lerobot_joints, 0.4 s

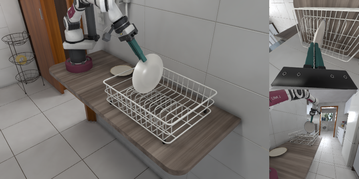R joints -34 52 38 1 82 -127, 464 423 1159, 8 53 -85, -72 -55 -41, 3. Camera 1248 443 1523, -84 -6 -54, -6 100 -1
{"j1.pos": -33.5, "j2.pos": 51.5, "j3.pos": 38.2, "j4.pos": 1.5, "j5.pos": 82.3, "j6.pos": -126.8, "grip.pos": 3}

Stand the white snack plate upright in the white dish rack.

{"j1.pos": -33.6, "j2.pos": 51.2, "j3.pos": 48.8, "j4.pos": 8.1, "j5.pos": 70.9, "j6.pos": -130.1, "grip.pos": 0}
